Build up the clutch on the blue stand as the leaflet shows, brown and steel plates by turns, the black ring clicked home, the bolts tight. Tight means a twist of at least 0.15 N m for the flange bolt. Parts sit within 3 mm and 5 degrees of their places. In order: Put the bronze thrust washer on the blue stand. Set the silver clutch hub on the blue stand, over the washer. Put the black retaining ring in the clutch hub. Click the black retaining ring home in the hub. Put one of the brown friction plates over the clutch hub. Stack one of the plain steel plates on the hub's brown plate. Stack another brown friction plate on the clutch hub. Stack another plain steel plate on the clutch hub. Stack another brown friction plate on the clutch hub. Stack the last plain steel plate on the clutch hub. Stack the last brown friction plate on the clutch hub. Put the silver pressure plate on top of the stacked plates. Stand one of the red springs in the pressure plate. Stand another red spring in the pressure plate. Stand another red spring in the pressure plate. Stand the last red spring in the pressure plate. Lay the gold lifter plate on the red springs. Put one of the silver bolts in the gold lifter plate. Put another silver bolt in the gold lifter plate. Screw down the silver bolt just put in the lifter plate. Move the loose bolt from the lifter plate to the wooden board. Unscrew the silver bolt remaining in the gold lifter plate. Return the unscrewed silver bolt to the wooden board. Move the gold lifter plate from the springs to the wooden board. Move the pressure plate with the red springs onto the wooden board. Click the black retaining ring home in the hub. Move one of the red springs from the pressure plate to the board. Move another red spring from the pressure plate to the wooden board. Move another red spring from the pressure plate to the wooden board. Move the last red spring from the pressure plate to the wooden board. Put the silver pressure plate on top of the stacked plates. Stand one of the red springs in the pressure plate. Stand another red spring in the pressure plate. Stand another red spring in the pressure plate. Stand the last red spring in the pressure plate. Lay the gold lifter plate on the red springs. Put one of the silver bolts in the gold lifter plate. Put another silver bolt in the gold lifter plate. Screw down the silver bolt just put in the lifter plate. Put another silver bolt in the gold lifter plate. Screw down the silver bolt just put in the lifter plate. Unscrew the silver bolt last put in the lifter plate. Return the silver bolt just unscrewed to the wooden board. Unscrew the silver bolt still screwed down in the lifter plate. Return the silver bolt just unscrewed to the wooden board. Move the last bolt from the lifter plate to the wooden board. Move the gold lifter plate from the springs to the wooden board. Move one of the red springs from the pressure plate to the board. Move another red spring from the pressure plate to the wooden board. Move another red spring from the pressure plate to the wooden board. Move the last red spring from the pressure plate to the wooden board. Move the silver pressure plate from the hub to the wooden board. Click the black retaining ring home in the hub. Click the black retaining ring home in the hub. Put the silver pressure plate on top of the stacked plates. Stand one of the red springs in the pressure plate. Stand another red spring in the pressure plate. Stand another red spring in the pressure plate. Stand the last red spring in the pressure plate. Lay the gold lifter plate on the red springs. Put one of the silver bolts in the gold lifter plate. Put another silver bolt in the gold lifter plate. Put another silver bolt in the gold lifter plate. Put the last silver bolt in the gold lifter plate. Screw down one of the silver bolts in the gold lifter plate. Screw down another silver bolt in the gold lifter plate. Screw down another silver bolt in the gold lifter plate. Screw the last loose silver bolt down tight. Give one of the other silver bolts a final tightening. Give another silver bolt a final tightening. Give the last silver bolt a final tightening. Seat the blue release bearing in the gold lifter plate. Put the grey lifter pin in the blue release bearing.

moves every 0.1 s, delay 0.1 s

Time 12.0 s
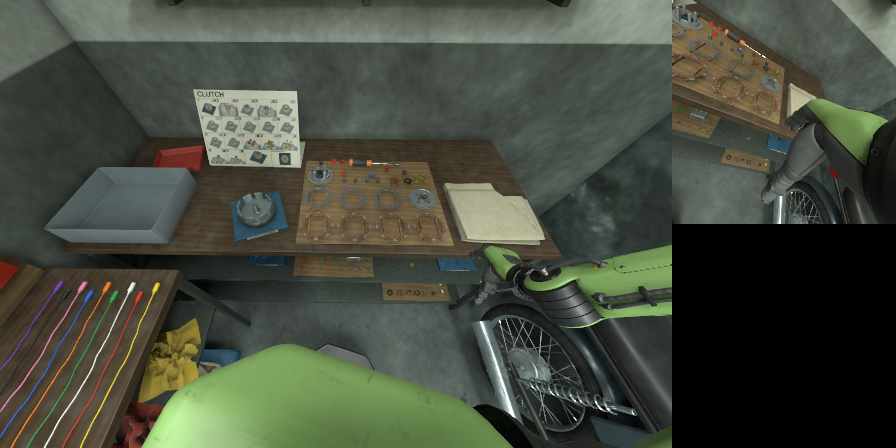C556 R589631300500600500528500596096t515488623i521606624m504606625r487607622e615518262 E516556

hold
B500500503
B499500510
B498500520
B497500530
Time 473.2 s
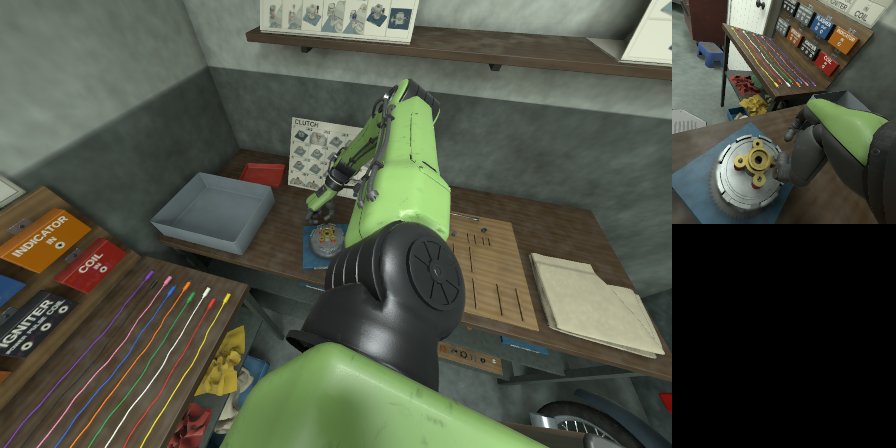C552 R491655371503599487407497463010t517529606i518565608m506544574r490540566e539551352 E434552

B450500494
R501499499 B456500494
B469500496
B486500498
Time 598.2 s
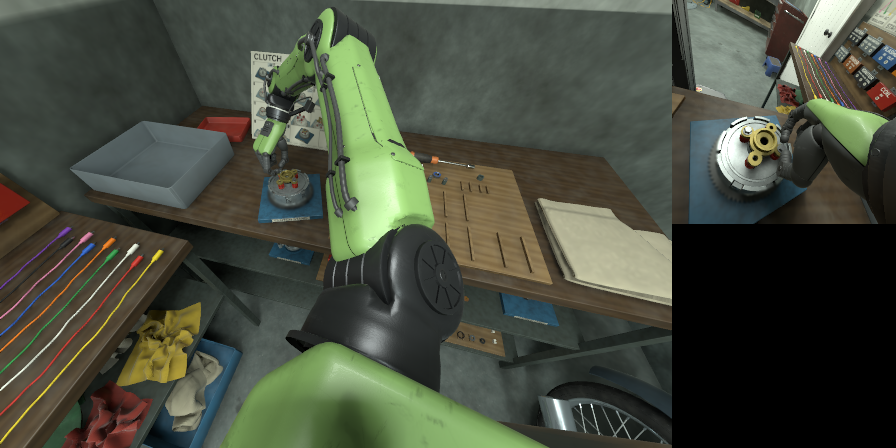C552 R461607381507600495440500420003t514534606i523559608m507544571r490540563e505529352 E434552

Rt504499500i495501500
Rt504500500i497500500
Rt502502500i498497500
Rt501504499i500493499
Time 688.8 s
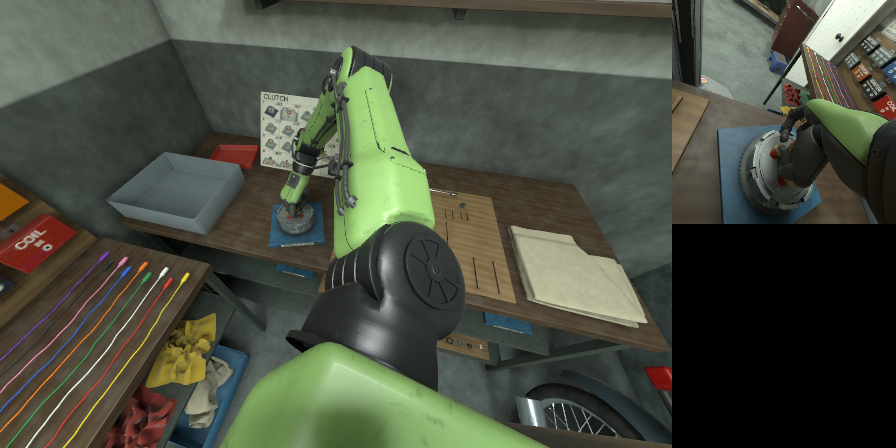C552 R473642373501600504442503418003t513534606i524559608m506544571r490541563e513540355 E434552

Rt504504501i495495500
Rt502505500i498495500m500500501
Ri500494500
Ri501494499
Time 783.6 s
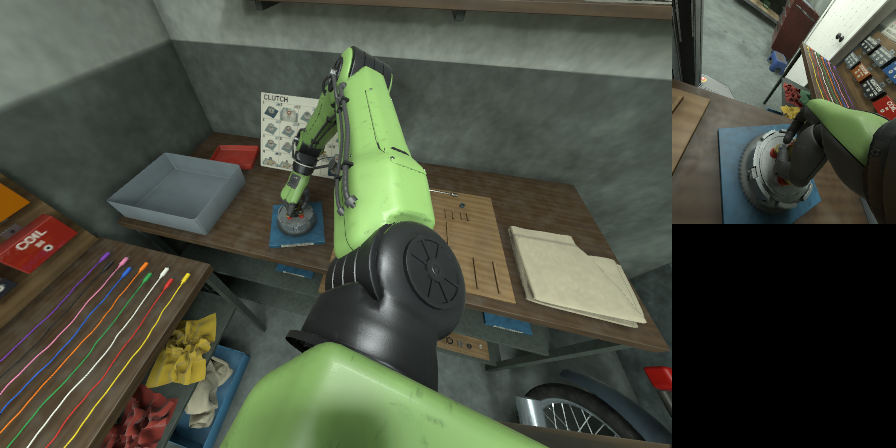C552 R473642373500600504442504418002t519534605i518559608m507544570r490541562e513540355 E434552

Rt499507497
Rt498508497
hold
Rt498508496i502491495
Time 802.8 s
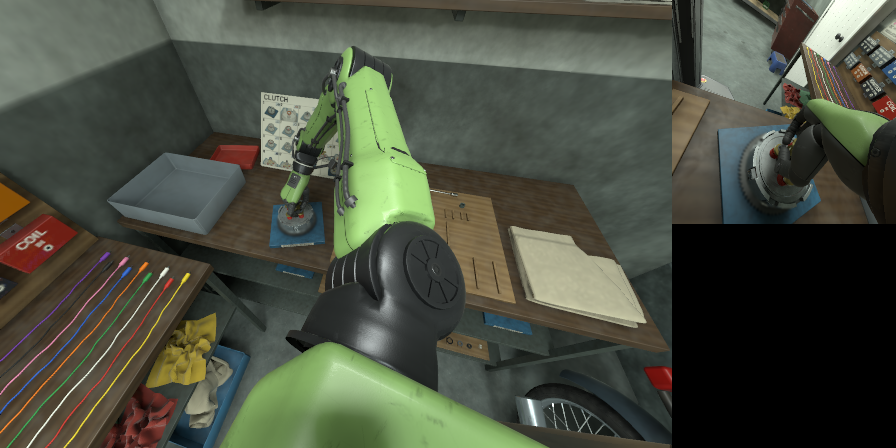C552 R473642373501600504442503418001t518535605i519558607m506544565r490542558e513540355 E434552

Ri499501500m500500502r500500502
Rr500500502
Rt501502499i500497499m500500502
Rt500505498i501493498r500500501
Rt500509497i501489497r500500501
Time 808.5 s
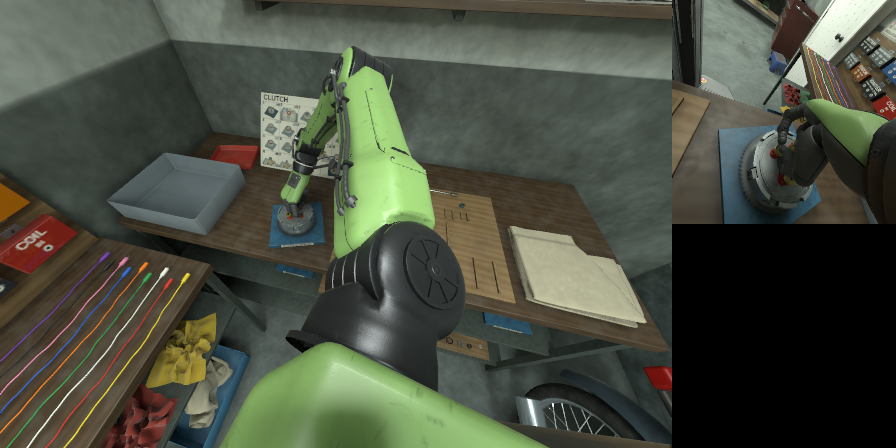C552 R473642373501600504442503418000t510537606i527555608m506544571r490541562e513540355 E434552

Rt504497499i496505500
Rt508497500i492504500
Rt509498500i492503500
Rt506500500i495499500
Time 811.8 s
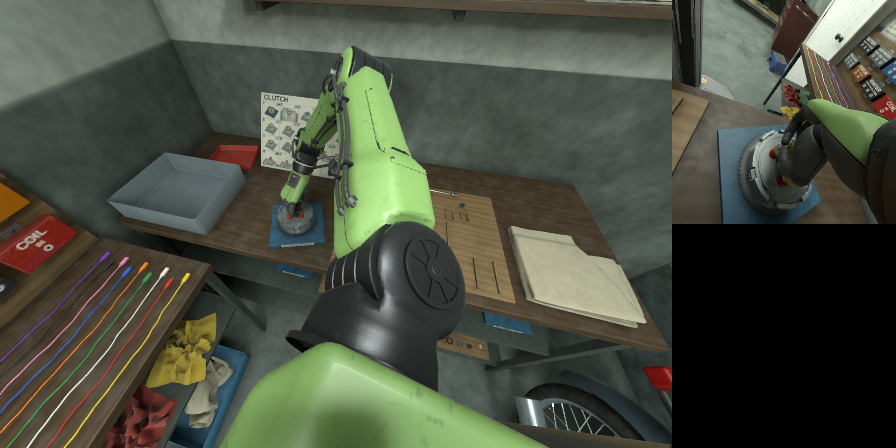C552 R473642373501600504442503418000t516536607i520556609m506544571r490541562e513540355 E434552

Ri500491496
hold
Rt498501499i503498499
Rt496498499i503502499
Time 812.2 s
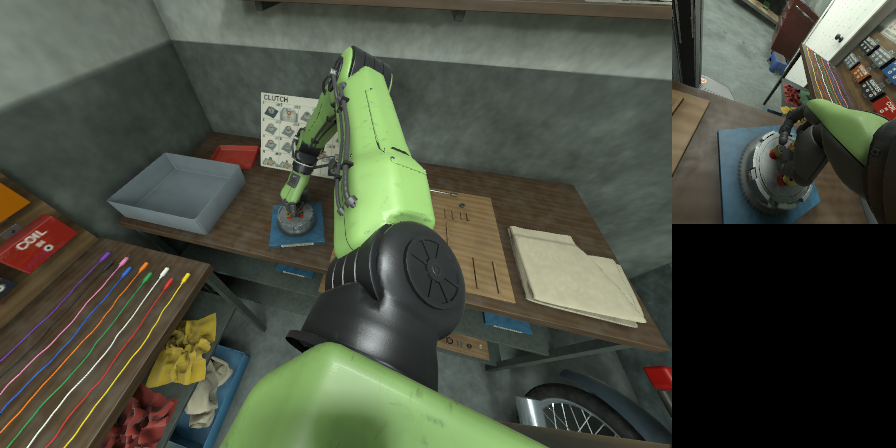C552 R473642373501600504442503418000t512538607i524555609m506544571r490541562e513540355 E434552

Ri503503499
Rt500497500i500504500
Rt505497500i495504500
Rt509497500i492504500
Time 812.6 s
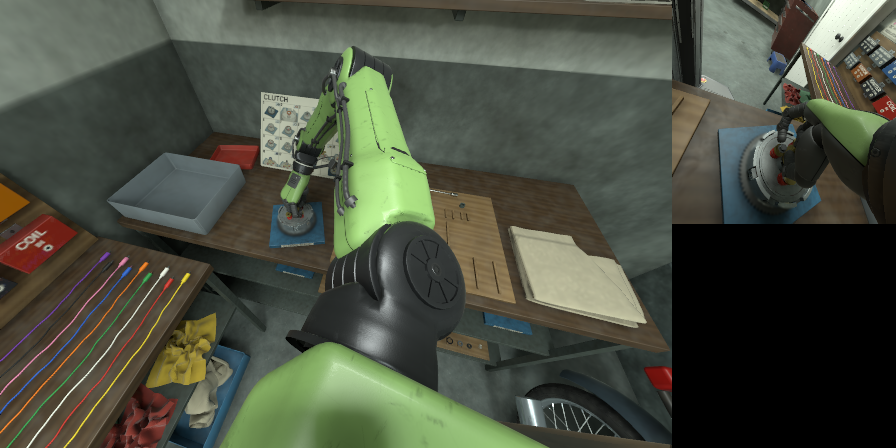C552 R473642373501600504442503418000t508536606i527557608m506544571r490541562e513540355 E434552

Rt508498500i492503500
Rt506501500i496498500
Rt502505499i499493499
Rt501509497i501489497
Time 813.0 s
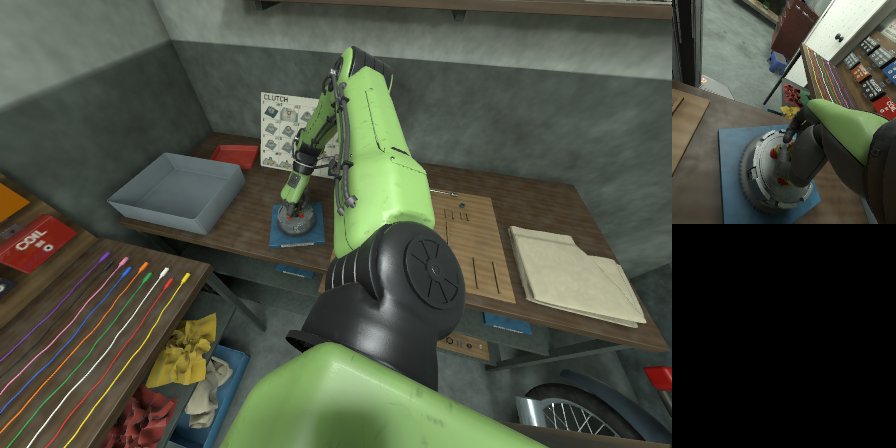C552 R473642373501600504442503418004t518533606i518561608m506544571r490541562e513540355 E434552

Rt499508497
Ri502491496
Rt499508497
Rt498508497
Rt498508496i502491496
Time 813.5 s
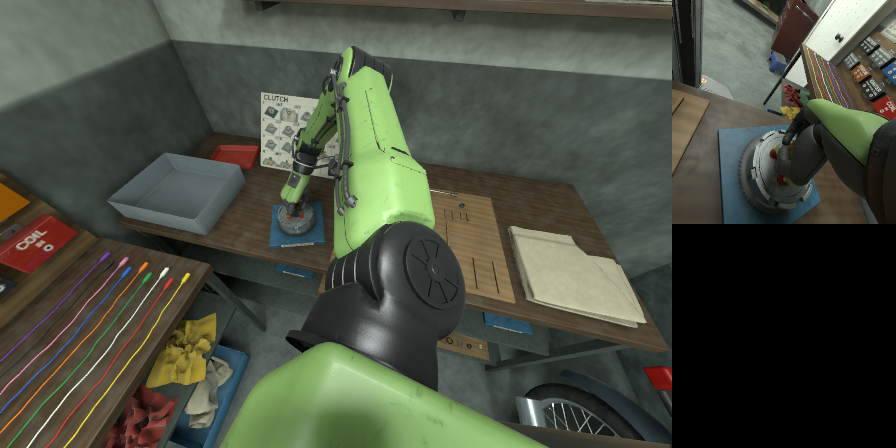C552 R473642373501600504442503418000t518536606i519557609m506544571r490541562e513540355 E434552

Rt498508496
Rt499509496i502491496
Rt499509496
Rt499509496
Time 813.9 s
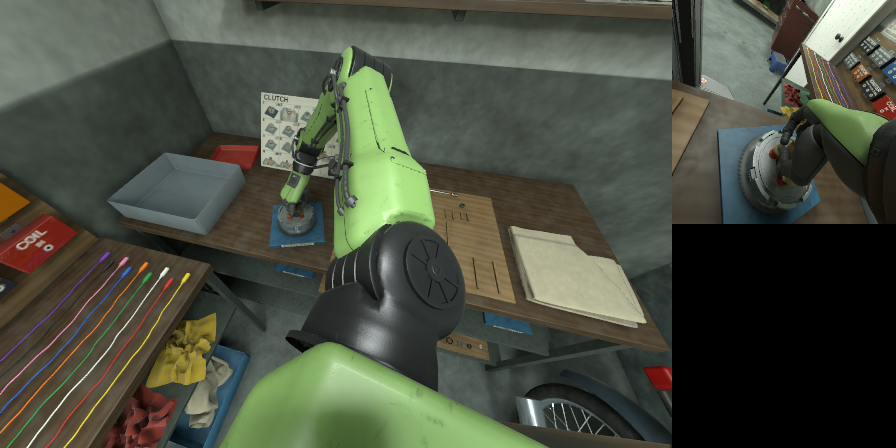C552 R473642373501600504442503418000t516536607i522556609m506544571r490541562e513540355 E434552

Rt497501499i501499499
Rt495499499i502501499
Rt495498499i503503499
Rt498497499i501503500
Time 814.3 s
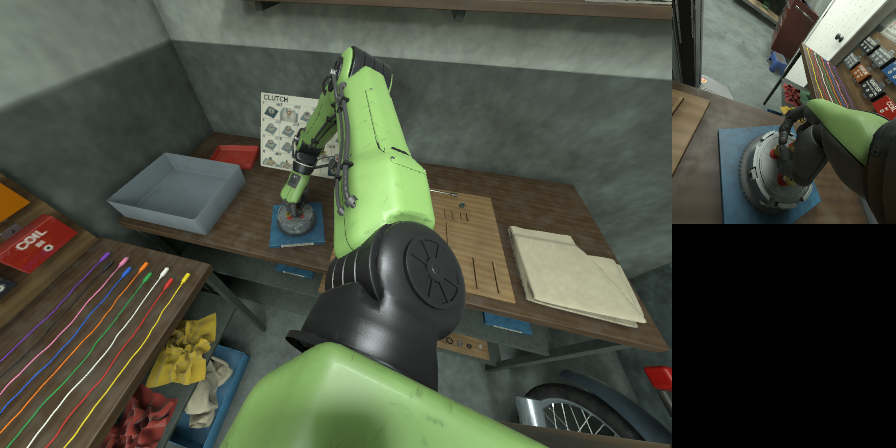C552 R473642373501600504442503418000t512537606i525555608m506544571r490541562e513540355 E434552

Rt503497499i498504500
Rt507498500i494503500
Rt509498500i493503500
Rt506500500i494500500
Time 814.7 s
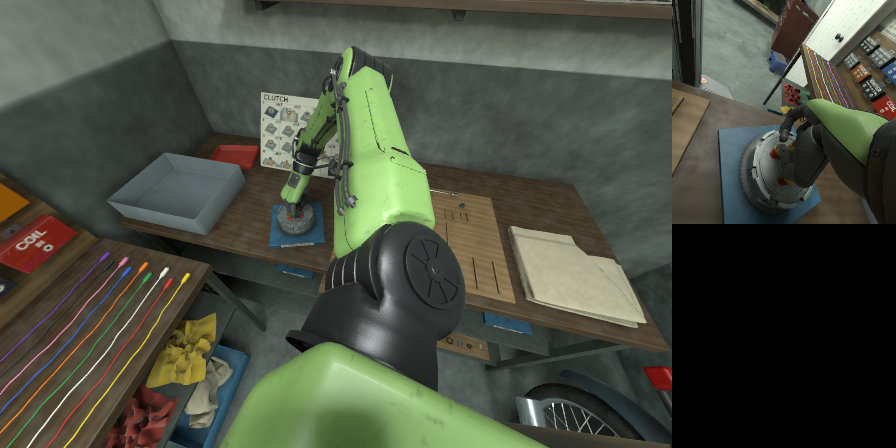C552 R473642373501600504442503418003t513534605i524559608m506544571r490541562e513540355 E434552

Rt503503499i498495499
Rt501507498i501491498
Rt500509498i501490497
Rt499507498i501491497
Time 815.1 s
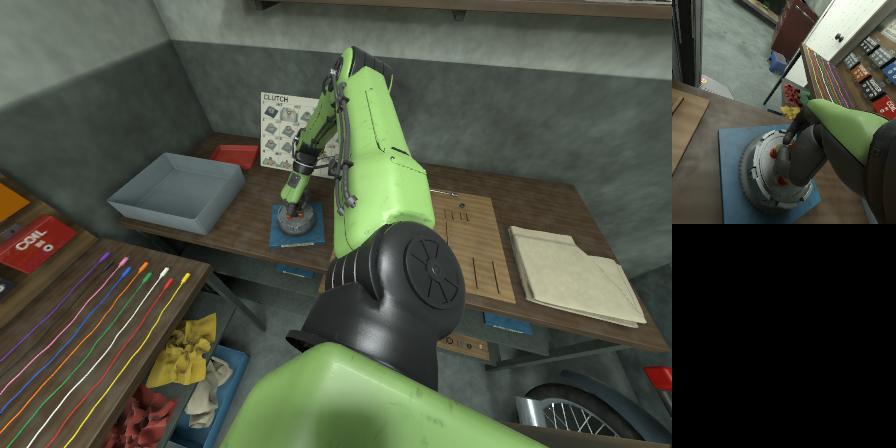C552 R473642373501600504442503418000t519535605i519557608m506544571r490541562e513540355 E434552

hold
hold
Rt499508496
hold
Ri502492496
Rt499508496
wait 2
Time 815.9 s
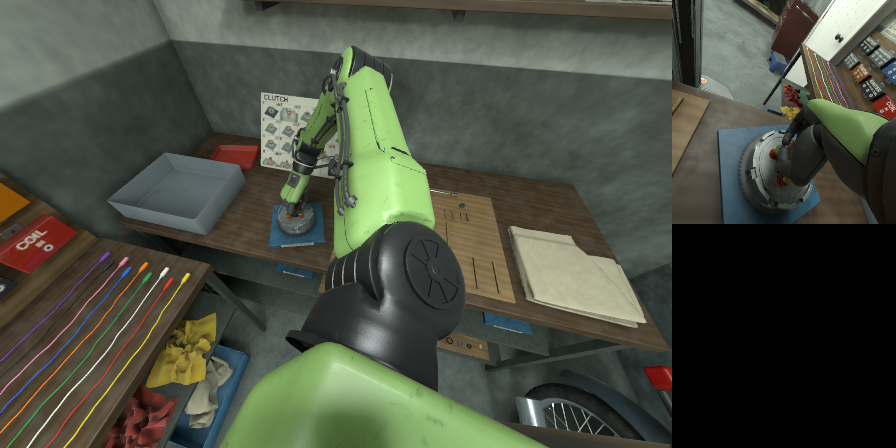C552 R473642373501600504442503418000t517536607i519557609m506544571r490541562e513540355 E434552

Rt499499499i502501499
Rt498498499i502504499
Rt499497499
Ri500503500
Rt502498500i498501500
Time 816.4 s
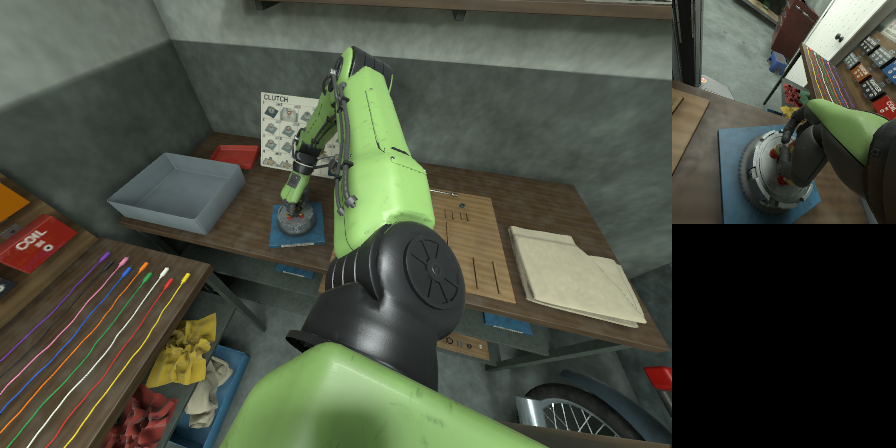C552 R473642373501600504442503418002t515534606i521559608m506544571r490541562e513540355 E434552

Rt503499500i497501500
Rt503500500i497500500
Rt502503500i499497500
Rt501506498i501492498
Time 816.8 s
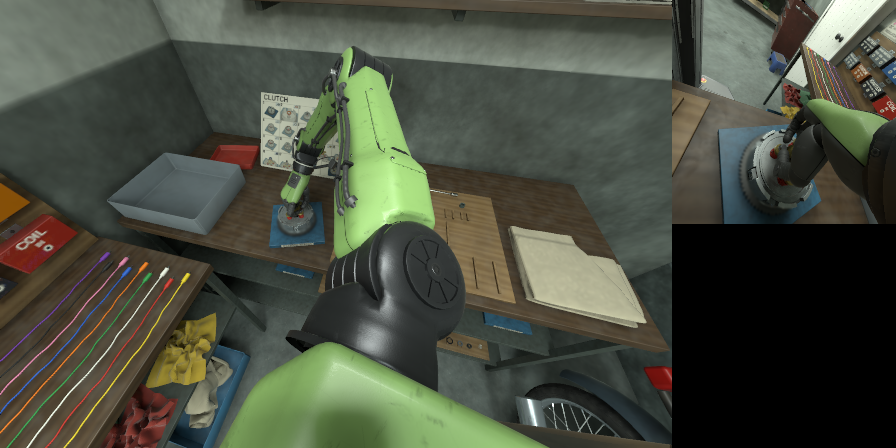C552 R473642373501600504442503418005t518533605i519561608m506544571r490541562e513540355 E434552

Rt501509497i502489497
Rt499507498
hold
Ri501492496
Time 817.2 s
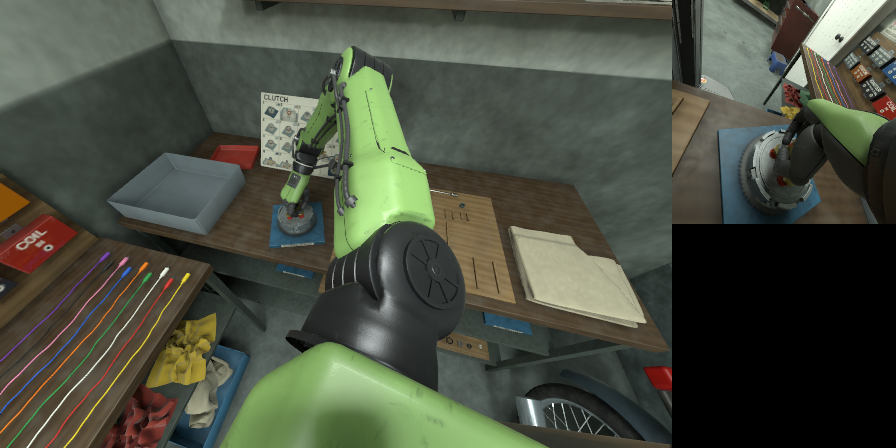C552 R473642373501600504442503418000t519535606i519557608m506544571r490541562e513540355 E434552

Rt499507496
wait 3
Rt499508496
hold
Rt499499500i501500500
Rt500498499i501503500
Rt500497499i501504500
hold
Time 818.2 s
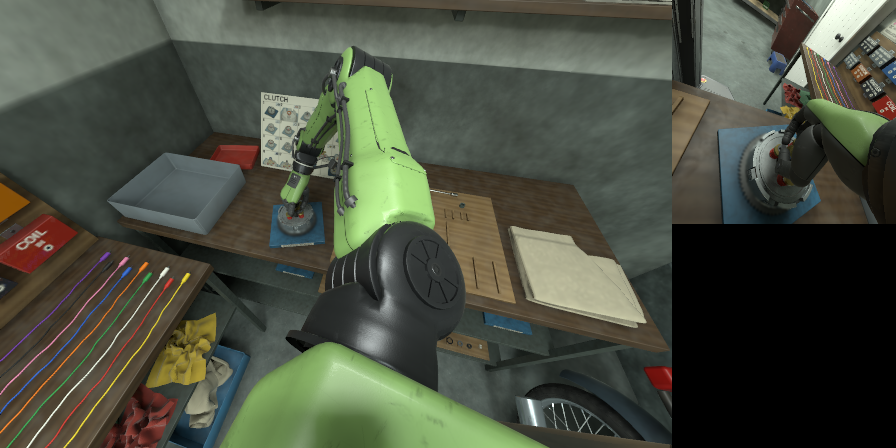C552 R473642373501600504442503418001t517535606i520558608m506544571r490541562e513540355 E434552

Rt501499500i499502500
Rt502499500i498501500
hold
Rt501501500i499498499
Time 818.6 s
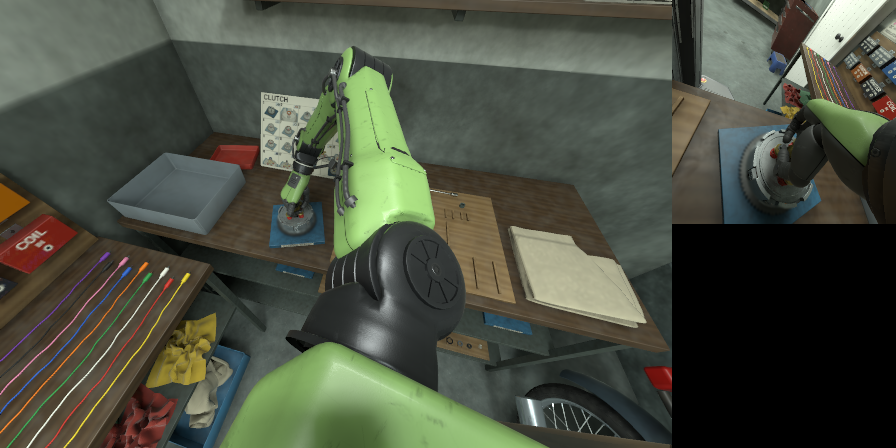C552 R473642373501600504442503418004t518533605i519561609m506544571r490541562e513540355 E434552

Rt500504499i500494498
Rt500509498i501490497
Rt499509498i502490497
hold
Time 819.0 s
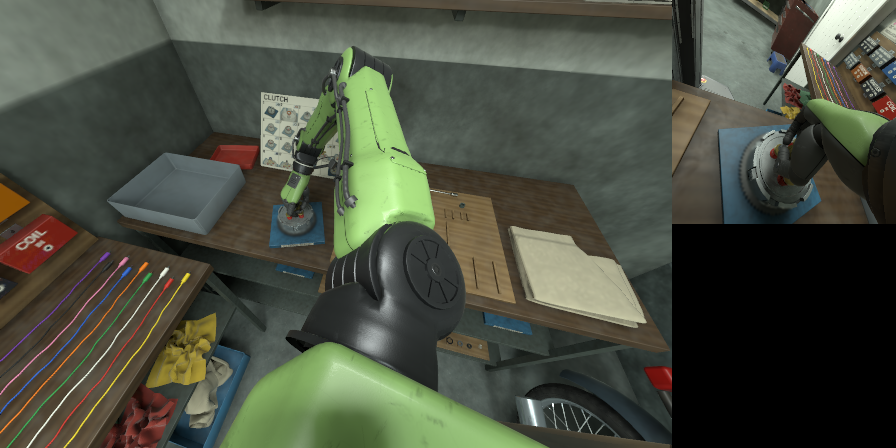C552 R473642373501600504442503418000t518536605i518557608m506544571r490541562e513540355 E434552

Rt499507497
hold
hold
Ri501492496
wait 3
Rt501507496
Rt501504497i501496497
Rt500500498i500501499
Rt500497499i500504500
hold
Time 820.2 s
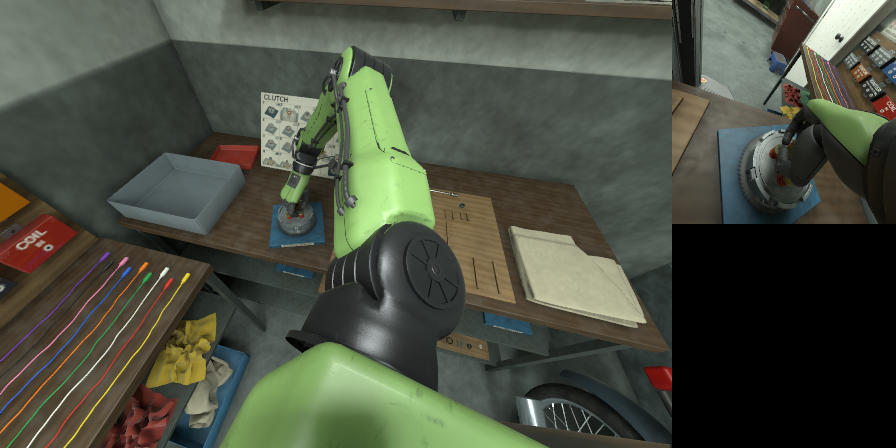C552 R473642373501600504442503418000t518536606i519557608m506544571r490541562e513540355 E434552

hold
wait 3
Ri499501500m500500502r500499502
Rt500499501i499502499m500500504r500499504
Rt500500501i499499499r500499503
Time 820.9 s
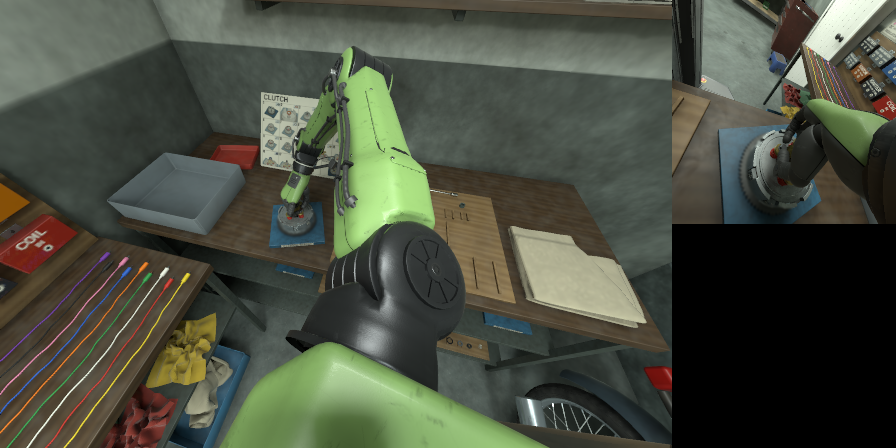C552 R473642373501600504442503418004t518533605i519561608m506544571r490541563e513540355 E434552

Rt500504501i500495500m500500502
Ri500495500
Rt500504500i501495500
hold
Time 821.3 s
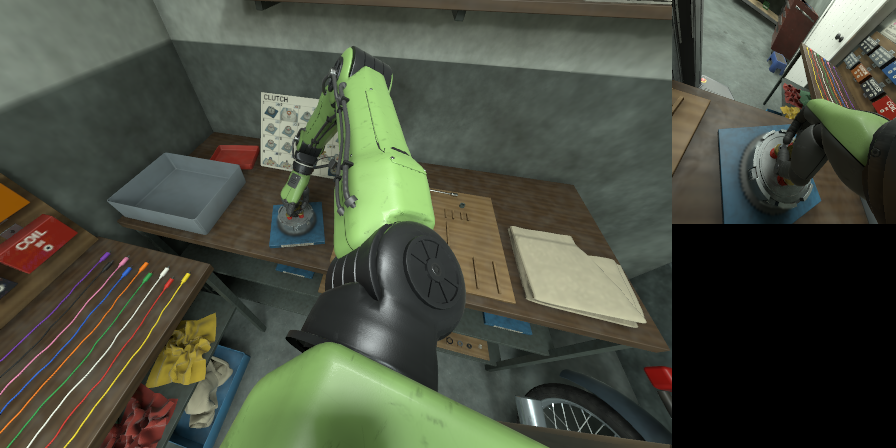C552 R473642373501600504442503418001t518535607i518558608m506544574r490540566e513540355 E434552

Rt500499499i500498499
Rt500501498i500496498m500500498r500500498
Rm500500497r500500497
Rt500503498i501495497m500500497
Rt500504498i501494497m500500497r500500497
Rt500505498m500500497r500500497
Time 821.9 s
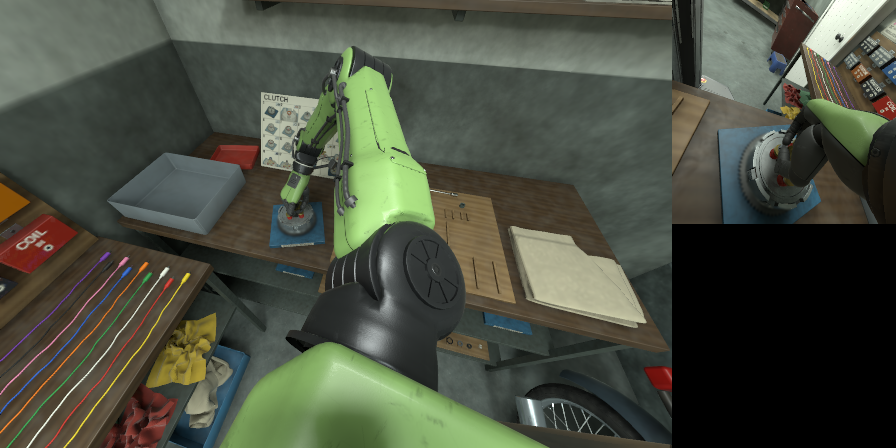C552 R473642373501600504442503418000t518535606i518557608m506544572r490540563e513540355 E434552

Ri501493497m500500497
Rt501506498m500500497r500500497
Rt501506497m500500497
Rm500500497r500501497
